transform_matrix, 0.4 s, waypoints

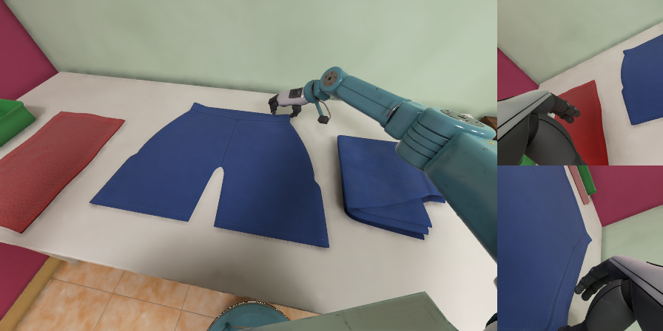R 733 -240 843, 43 -5 -90, 40 91 14, 50, tips 15 15 124, 21 79 126, 4 80 125. L 373 472 1081, -2 -15 -99, -100 -2 3, 96, tips 15 12 123, 21 -106 124, 4 -106 125. Base. Head -10 52. Camera 168 -13 1291, 61 -11 -79, -17 -99 0
right matrix: -0.810 0.396 0.433 0.733 0.417 0.907 -0.050 -0.240 -0.413 0.141 -0.900 0.843; gripper: 0.050; thumb: 0.015 0.015 0.124; index: 0.021 0.079 0.126; middle: 0.004 0.080 0.125
left matrix: 0.020 -1.000 -0.023 0.373 -0.989 -0.017 -0.147 0.472 0.146 0.025 -0.989 1.081; gripper: 0.096; thumb: 0.015 0.012 0.123; index: 0.021 -0.106 0.124; middle: 0.004 -0.106 0.125
base: 0.000 0.000 0.000
head: -0.173 0.906

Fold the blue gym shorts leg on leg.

right matrix: -0.810 0.397 0.432 0.733 0.418 0.907 -0.050 -0.240 -0.412 0.140 -0.900 0.842; index: 0.021 0.079 0.125
left matrix: -0.099 -0.993 -0.063 0.411 -0.885 0.117 -0.450 0.422 0.454 0.011 -0.891 0.974
